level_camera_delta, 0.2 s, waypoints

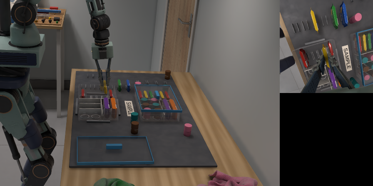R -107 712 1711, 11 99 1, 98 -11 14, 13. Base. Camera 822, 3 41 91, 100 -8 0

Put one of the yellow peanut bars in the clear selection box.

R501528500501500500497 B500500500
